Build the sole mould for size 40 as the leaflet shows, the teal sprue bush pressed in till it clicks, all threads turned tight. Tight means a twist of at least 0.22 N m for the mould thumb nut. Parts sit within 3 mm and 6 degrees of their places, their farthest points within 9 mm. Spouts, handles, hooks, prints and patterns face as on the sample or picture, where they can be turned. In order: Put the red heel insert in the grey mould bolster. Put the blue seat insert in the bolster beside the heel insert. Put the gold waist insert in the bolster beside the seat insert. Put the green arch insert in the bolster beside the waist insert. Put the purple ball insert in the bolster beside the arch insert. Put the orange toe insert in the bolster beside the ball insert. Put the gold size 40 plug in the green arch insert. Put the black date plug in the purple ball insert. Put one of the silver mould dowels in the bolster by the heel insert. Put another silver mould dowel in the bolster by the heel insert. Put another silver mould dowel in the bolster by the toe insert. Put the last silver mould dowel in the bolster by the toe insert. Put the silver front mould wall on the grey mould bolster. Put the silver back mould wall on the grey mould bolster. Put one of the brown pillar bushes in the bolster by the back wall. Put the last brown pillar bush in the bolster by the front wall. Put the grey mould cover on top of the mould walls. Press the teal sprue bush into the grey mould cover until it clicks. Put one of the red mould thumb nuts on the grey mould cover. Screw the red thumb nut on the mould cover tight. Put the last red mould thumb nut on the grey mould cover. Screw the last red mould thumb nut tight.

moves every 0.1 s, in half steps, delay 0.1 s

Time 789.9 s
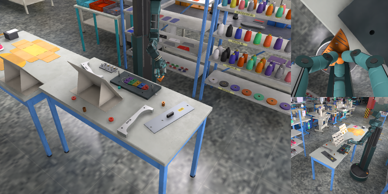C538 R519775678500600500408500538009t500489652i511507652m489507652e513723750

B499499424
B499499430
B499499435
B499499445
R502498500 B499499455
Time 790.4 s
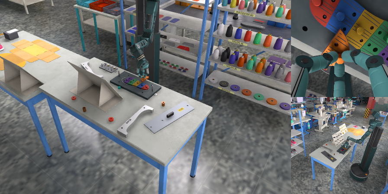C538 R488775680500600500420500560009t500489652i511507652m489507652e501723750

R502498500 B500499467
B500499479
R502500500 B499499492
R504500500
hold
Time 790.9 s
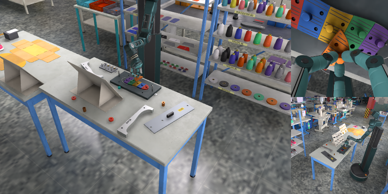C538 R480775682500600500424500565009t500489652i511507652m489507652e497723751

hold
hold
hold
hold
hold
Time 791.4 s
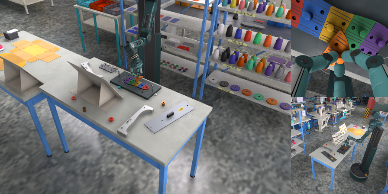C538 R480775682500600500424500565009t500489652i511507652m489507652e498723751

R481490506500498500500
R457480513500496500500
R424482523500488500500
R399492532500480500500
R393504533500478500500
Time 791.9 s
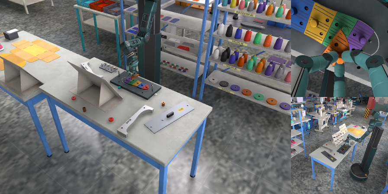C538 R466772686500600500419500559009t500489652i511507652m489507652e490720750

R405514529500482500500
R440522519
R473526509500496502500
R494518503
R498506500
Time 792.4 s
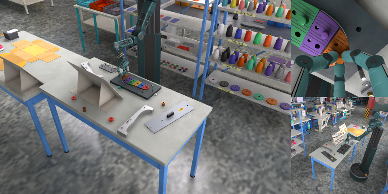C538 R452777691500600500414500551009t500489652i511507652m489507652e482717748

R500500500
hold
R500500500
R500506502i480490487
R500510504i480490487
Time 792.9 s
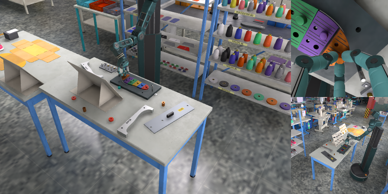C538 R452778691500600500414500551009t500489652i511507652m489507652e482717748

R500514502i480490487
R500514500i480490487
R500514500500498498500i480490487
R500514500i480490487
R500512500500500500500i480490487
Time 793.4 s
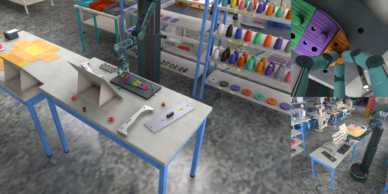C538 R452782691500600500414500551009t500489652i511507652m489507652e481716748

R502510500i480490487
R502508500i480490487
Ri480490487m518489489
Ri480490487
Ri480490487
Rt500511495i484492491m514492492
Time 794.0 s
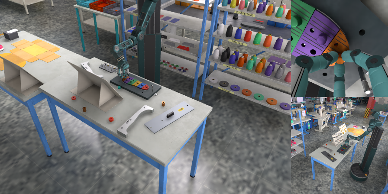C538 R452783691500600500414500551009t500489652i511507652m488507652e481716747

R500498500t500504498i494497497m505497497
Rt500499500i501500500m499500500
R500498500t500499500
R500496500t500498500i501501500m499501500
Rt500498499i502501499m498501499
R500494500t500493500i505503500m495503500
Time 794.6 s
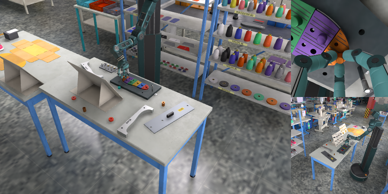C538 R452783691500600500414500551014t500486652i514508652m486508652e482716748

R500480500t500493500i506503500m494503500
R498464502i504502501m496502501
R492450515500504500500
R480444533500510500500t500499500
R460452557500518500500
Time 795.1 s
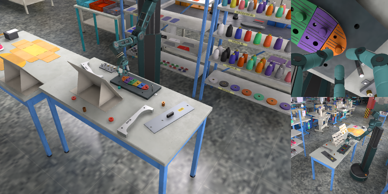C538 R450773694500600500416500554026t500479652i519511653m481511653e482718750

R445470581502526500500
R437486594502530500500
R435496596500532500500
R435500594500532500500
R435500596502534500500
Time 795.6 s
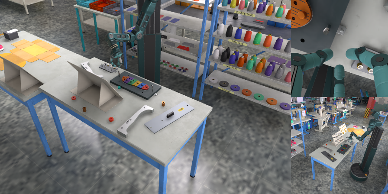C538 R434769718500600499433501574027t500479652i519511653m481511653e479720762

R435500596502534500500
R437500594502532500500
R440500586500530502500
R446500575500526502500
R462500555502518500500
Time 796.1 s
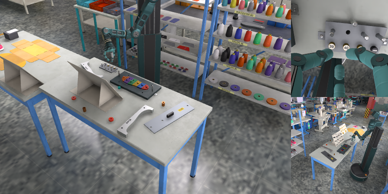C538 R418769741500600499456501590027t500479652i519511653m481511653e474720772

R476498535502512500500
R490500515
R497500504
hold
hold
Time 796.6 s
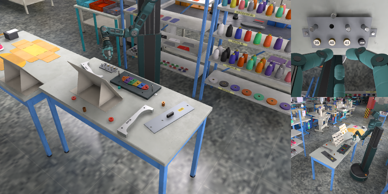C538 R414769746500600500461500592027t500479652i519511653m481511653e472719774

R507516495
R513532492
R519552488500500502500
R519562488
R517562490
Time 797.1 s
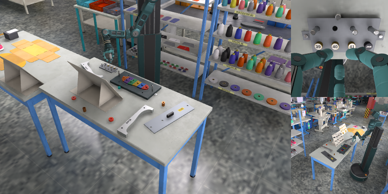C538 R418779744500600500461500592027t500479652i519511653m481511653e476721773

R507550495
R502542498
R500534500
R500520500
hold
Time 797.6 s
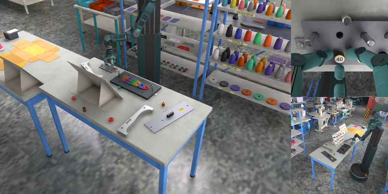C538 R419789743500600500461500592026t500479652i518511652m481511652e476721773

hold
Rt500502500i498499500m502499500
Rt500504500i496497500m504498500
Rt500504500
Rt500504500i496497500m504497500
Rt500504500i496497500m504497500
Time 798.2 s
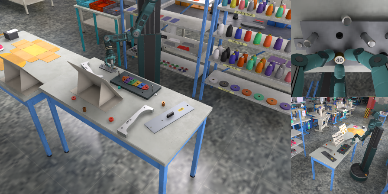C538 R419789743500600500461500592019t500482652i515509653m484509652e476721773

Rt500504500i496497500m504498500
Rt500501500i499499500m501500500
Rt500504497i493496496m507496496
Rt500509495i487493492m513493492
Rt500513493i483490489m517490489
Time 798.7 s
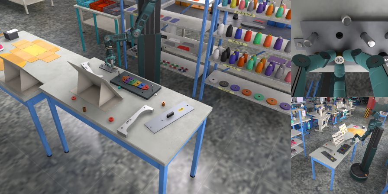C538 R419789743499600500461500592013t500484652i513507652m487507652e476721773

Ri484491490m515491490
Ri485491491m515491491
R500500500
hold
R500498500
R500488500
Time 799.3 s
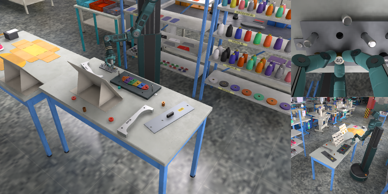C538 R419789743500600500461500592012t500485652i512507652m488507651e476721773

R500476500
R500466500
R506462497
R522458485
R545456471
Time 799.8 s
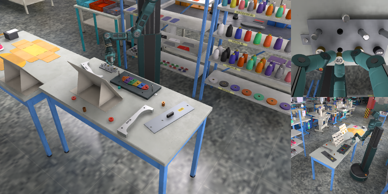C538 R420780742499600500461500592012t500485652i512507652m488507651e478722773

R571466453
R592482441
R601494434
R600498430
R593500422
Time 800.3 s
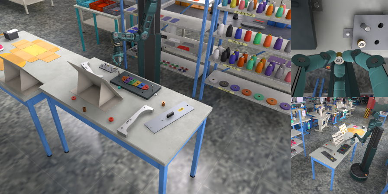C538 R443775726499600501461499592012t500485652i512507652m488507651e495727772

R585500415
R575502406i485490491m514491492
R567502399498502500500
R562500394
R556500393
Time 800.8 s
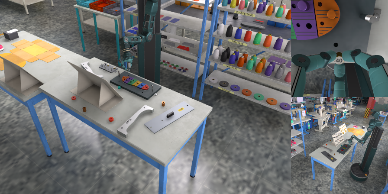C538 R463776702499600501462499592012t500485652i512507652m488507652e500727766

R550502397
R544504410i486490491m514491492
R529512440500498498500
R514516468
R505512489i486490491m514491491
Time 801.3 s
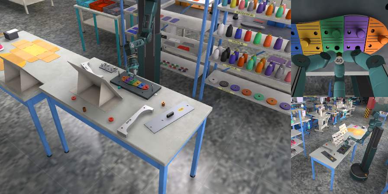C538 R473778682500600501461499592012t500485652i512507652m488507652e499724755

R502504498498500500500i486490491m514491491
Ri486490491m514490491
Ri486490491m514491492
Ri486490491m514491492
R498504500i486490491m514490492
R496508500500498500500i486490491m514490492
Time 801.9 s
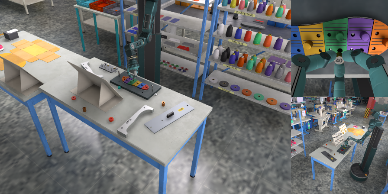C538 R473779682499600501461499592012t500485652i512507652m488507652e499724755

R496512500i486490491m514490491
R498512500i486490491m514490491
R500514500i486490491m514490491
R500512500i486490491m513490491
R500512502i486490491m513490491
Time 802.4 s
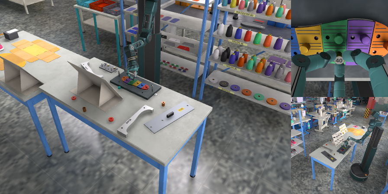C538 R472782682500600501460499592012t500485652i512507652m488507652e498724755

R500512502i486490491m513490492
R500514502i486490491m513490492
R500514502i486490491m513490492
R500512502i486490491m513490492
Ri486490491m513490492
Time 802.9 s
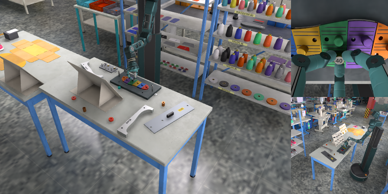C538 R472784682499600500460500592012t500485651i512507652m488507651e498724755

Ri486490491m513490492
Ri486490491m513490492
Rt500509496i490492494m510492494
R500504500t500503499i496497498m504497498
R500498500500500500500t500499500i501500500m499500500
Rt500499500
R500498500t500498500i501501500m499501500
R500496500t500498500i502501500m498501500
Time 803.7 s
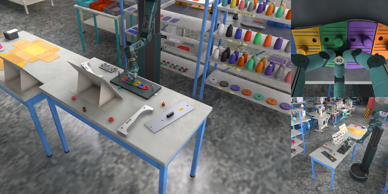C538 R472783682499600500460500592016t500483652i514508652m486508652e498724755

R500492500t500497500i503502500m497502500
R500480500
R498466502t500498500i503502500m497502500
R489450511
R477442525500504500500t500499500i502501500
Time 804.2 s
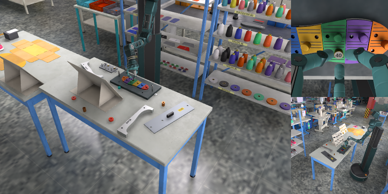C538 R471776683499600500460500592024t500480652i517510652m482510652e498724756

R453452548500510500500
R434468570500516500500t500499500
R423484580500518500500
R421494582500518500500
R421500582502518500500
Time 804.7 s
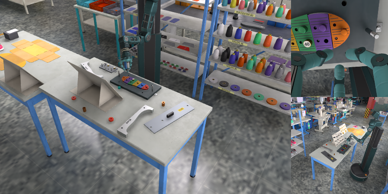C538 R455769700499600499473501596026t500479652i518511652m482511652e496726763

R421502584502518500500
R421502584502516500500m499500500
R421500582502516500500
R421500582500516502500
R419500582500518502500
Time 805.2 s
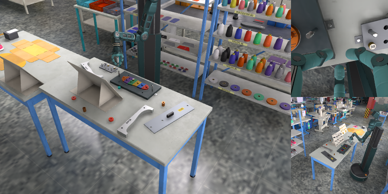C538 R434769722500600499488501599026t500478652i518511652m481511652e490725769

R421500582502518500500
R421500582502516500500
R421500582500516500500
R423500582500516502500
R428498575502516502500
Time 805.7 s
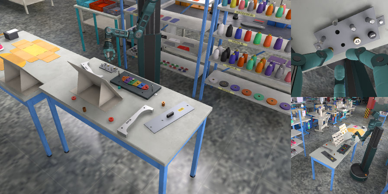C538 R413769744500600499504501600026t500478652i518511652m481511652e478722774

R439498564502514500500
R455500548500512500500
R471500530500508502500
R486500514
hold
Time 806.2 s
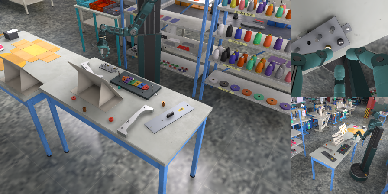C538 R402769755500600499513501599026t500478652i518511652m481511652e470718778

hold
hold
hold
R502514500t500499500
R502532500t500503499i496497498m504498498
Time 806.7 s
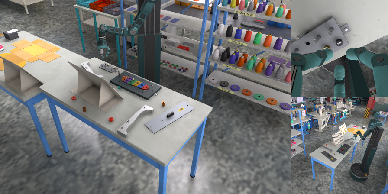C538 R402770755499600499512501599027t500478652i518511652m481511652e470718778

R504552500t500500501i500500501m500500501
R504564500502500498500t500504499i495497498m505497498
R502560500t500499501i502501501m499501501
R500548500
R500540500
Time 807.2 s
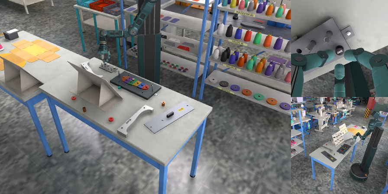C538 R403784755501600500512500599023t500480652i517510652m483510652e470718777

R500534500
R500520500
hold
hold
Rt500503500i498499500m502499500
Rt500505500i496498500m504498500
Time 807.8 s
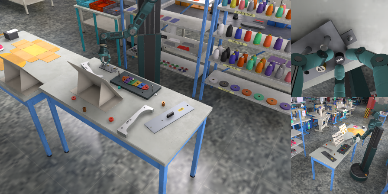C538 R403789755500600500512500599025t500479652i518510652m482510652e469717777

hold
Rt500505500i496498500m504498500
Rt500505500i496498500m504498500
Rt500503500i496498500m504498500
Rt500503498i496498498m504498498
Rt500507496i490494494m510494494
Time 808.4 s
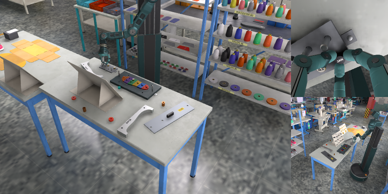C538 R403789755500600500512500599015t500485653i514508653m486508653e469717777

Rt500512493i484491490m515491490
Rt500513493i484491490m516491490
Rt500512494
hold
hold
hold
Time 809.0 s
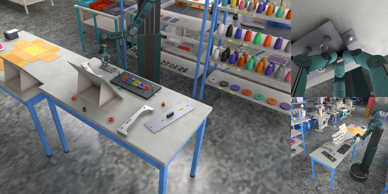C538 R403789755500600500512500599012t500486652i513507652m487507652e469717777

R500498500
R500486500
R500476500
R502468500
R504464498500502500500
R519458488
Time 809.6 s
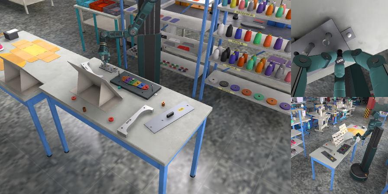C538 R403783755500600500513500599012t500486652i513507652m487507652e471718778

R539456475500502500500
R568466460500502500500
R590478447500502500500
R602490440500504500500
R603496437
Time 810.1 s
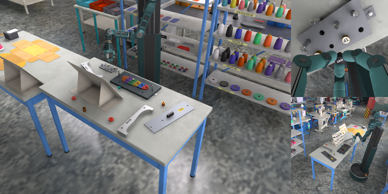C538 R421775744500600500515500599012t500486652i513507652m487507652e488726775

R599500436500504498500
R594502430
R587502421
R580500414
R569498405
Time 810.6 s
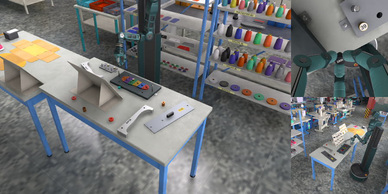C538 R446775724500600501517499599012t500486652i513507652m487507652e504729775

R560500398500498500500
R552500391
R548502392498496498500
R543502400498496498500
R536504415498494500500
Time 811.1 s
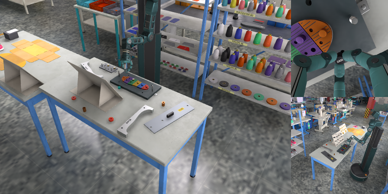C538 R460775697501600501515499599012t500486652i513507652m487507652e501727766

R525510441
R514516468
R505512489
hold
hold
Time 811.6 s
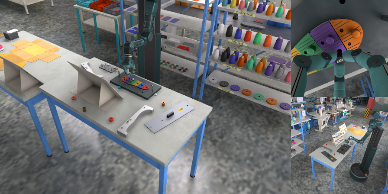C538 R463778688500600500513500599012t500486652i513507652m487507652e501726761

R500500502
hold
R502506500500498500500
R502512500
R502514502
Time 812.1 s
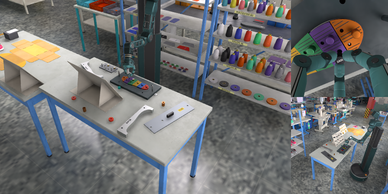C538 R464779688500600500512500599012t500486652i513507652m487507652e501726761

R502514502
R502514500
R502514500
R500514500
R500514502
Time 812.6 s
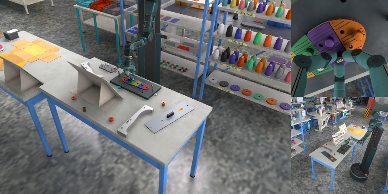C538 R464783688500600500512500599012t500486652i513507652m487507652e501726762

R500514502
R500516502
hold
hold
R500504502t500508496i489493494m511493493
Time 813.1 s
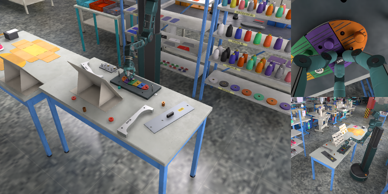C538 R464784688500600499512501599012t500487652i513507651m487507652e501726762

R500500502t500503499i496498498m504498498
R500498500t500499500i501500500m499500500
R500498500500498500500t500499500
R500496502t500498500i501501500m499501500
R500494502t500498500i502501500m498501500
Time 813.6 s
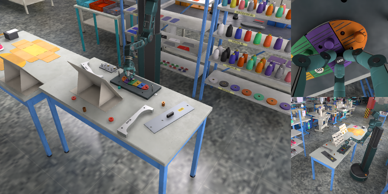C538 R464783688500600500511500599016t500484652i515508652m486508652e501727762

R500480500t500496500i503502500m497502500
R498466500
R495448505500502500500
R485436512500506500500t500498500m498501500
R466432532500512500500i501501500
